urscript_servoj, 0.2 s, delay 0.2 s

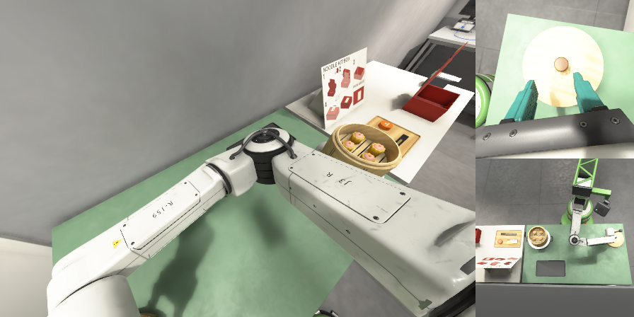R joints 2 68 -97 112 -105 64 -16, 470 408 131, -27 39 -88, 82 57 0, 58. Torso joints 463. Base. Head -24 52. Camera 511 165 577, 56 -25 -79, -41 -91 0
servoj([0.0417, 1.1914, -1.6906, 1.9562, -1.8343, 1.1244, -0.2745])
rq_move(98)
set_torso([0.463])
set_base([0.000, 0.000, 0.0000])
set_head([-0.4172, 0.9094])

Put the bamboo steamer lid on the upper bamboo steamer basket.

servoj([-0.0952, 1.1614, -1.6729, 1.8102, -1.8346, 1.0867, -0.3262])
set_base([0.000, 0.000, 0.0001])
set_head([-0.4145, 0.9095])
